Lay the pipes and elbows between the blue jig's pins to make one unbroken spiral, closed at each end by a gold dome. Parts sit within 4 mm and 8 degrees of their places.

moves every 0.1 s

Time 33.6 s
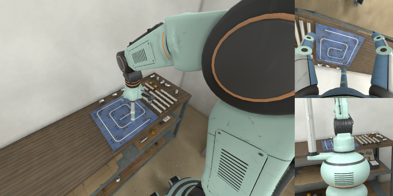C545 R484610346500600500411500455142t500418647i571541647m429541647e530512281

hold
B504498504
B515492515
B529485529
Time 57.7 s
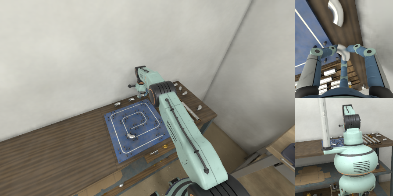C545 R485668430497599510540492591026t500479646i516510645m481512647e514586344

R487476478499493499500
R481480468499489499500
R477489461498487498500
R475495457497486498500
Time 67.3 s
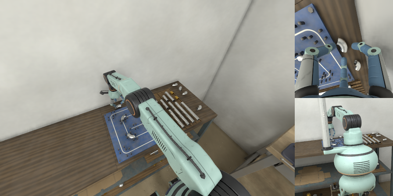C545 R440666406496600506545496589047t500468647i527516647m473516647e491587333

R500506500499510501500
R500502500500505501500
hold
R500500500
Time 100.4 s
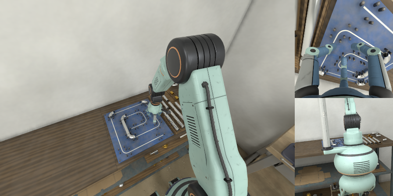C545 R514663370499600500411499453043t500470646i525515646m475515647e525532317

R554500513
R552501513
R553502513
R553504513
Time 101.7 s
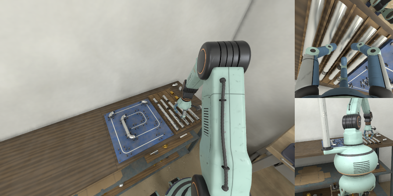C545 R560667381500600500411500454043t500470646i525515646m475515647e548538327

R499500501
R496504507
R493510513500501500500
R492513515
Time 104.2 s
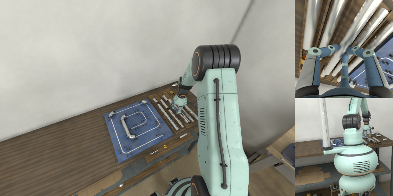C545 R554666389500600500409500457020t500476646i510511643m490511642e546542330

R475477504500512500500
R464484505500517501500
R457492506500520501500
R452497508499522501500
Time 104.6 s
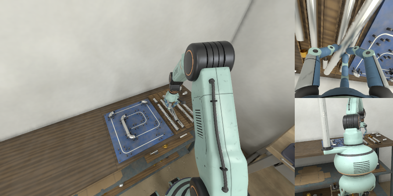C545 R537660391499600500401499483020t500476646i510511643m490511642e539539327

R451499508499523501500
R450499508499524501500
R449499507500524501500
R449499507500524500500
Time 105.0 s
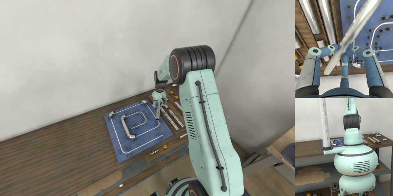C545 R515660394498600500402499519020t500476646i510511643m490511642e529542328

R450499508499524500500
R450499508499524501500
R450499508500524501500
R449500508500524501500
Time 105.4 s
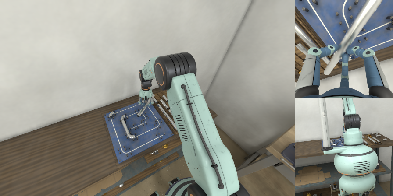C545 R493660398498600499415499553020t500476646i510511643m490511642e519548330

R449501508499524501500
R451503508499523501500
R452505507500523501500
R456506507500521501500
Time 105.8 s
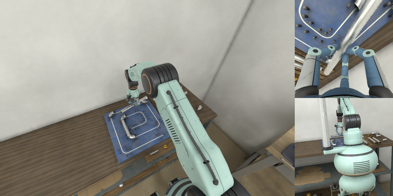C545 R471661401497600499439499579020t500476646i510511643m490511642e508559332

R460506506499519501500
R472505504499514501500
R483504503500508500500
R492501501500504500500
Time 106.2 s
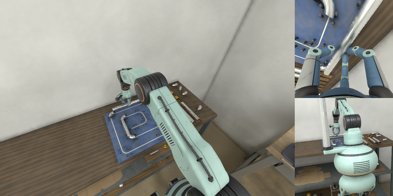C545 R460664403496600498454500589020t500476646i510511643m490511642e502569334

R497500501
hold
hold
R501501500500500501500
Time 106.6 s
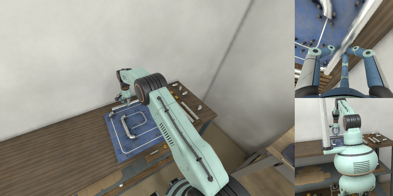C545 R460664403496600498454500589020t500476646i510511643m490511642e501570334

R501504500
R501505500
R500505500
R501504500
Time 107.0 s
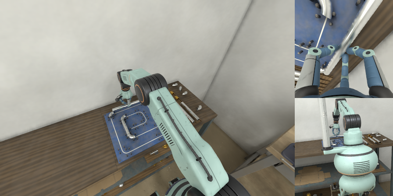C545 R460666403495600498454500589020t500476646i510511643m490511642e502570334

R502502500
R502502500501501499500
R501504500
R499508500501500498500
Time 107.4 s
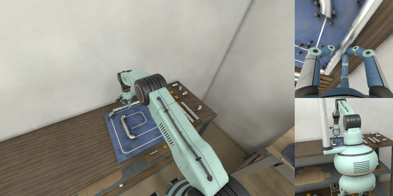C545 R460668403496600499455499589020t500476646i510511643m490511642e501571335

R498510500501500497500
R498510499
R499508499
R500504499
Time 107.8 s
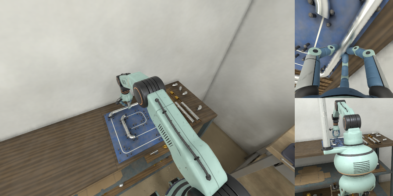C545 R460672403499600500455500589020t500476646i510511643m490511642e500574335

R500502500i495493496m505493497
Rt500509496i499496498m501496499
Rt500502499i507501502m493501502
R500500500t500497500i513504504m487504504
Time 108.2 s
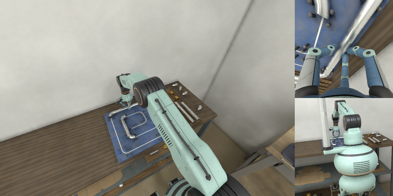C545 R460673403499600500455500589023t500475646i512511643m488511643e500574335

Rt500496500i514504504m486504504
Ri513503503m487503503
Ri506501501m494501501
Ri502500500m498500500
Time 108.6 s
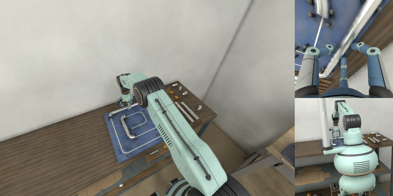C545 R460673403499600500455500589042t500471646i525514647m475514647e500574335

Ri499500500m501500500
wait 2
R500495500
R500489500
R500483499
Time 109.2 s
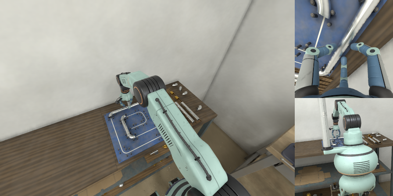C545 R460669403499600500455500589041t500471646i525514647m475514647e500573335

R500480498
R501479497
R503481496
R503485495
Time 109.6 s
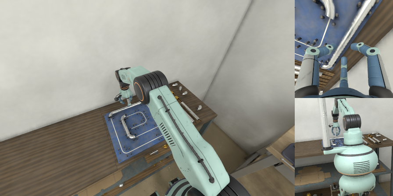C545 R461661402499600500455499589041t500471646i525514647m475514647e501566333

R502490496
R500495498
hold
R500500500
hold
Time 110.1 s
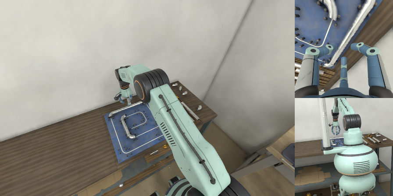C545 R461659401499600500455500589041t500471646i525514647m475514647e502564331

hold
B500498500
B500495500
B500490500
B500486500
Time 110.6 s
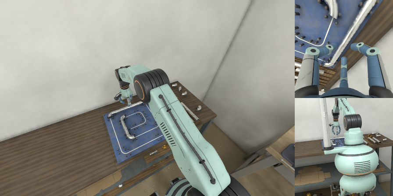C545 R461659401499600500455500589041t500471646i525514647m475514647e502564332

B500483500
B500480500
B501476500
B501473500
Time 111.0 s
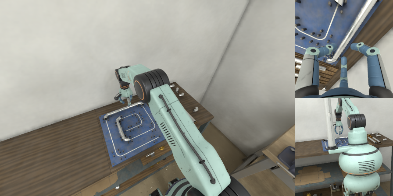C545 R461659401499600500455500589041t500471646i525514647m475514647e502564332

B500471500
B500468500
B500466500
B501465500
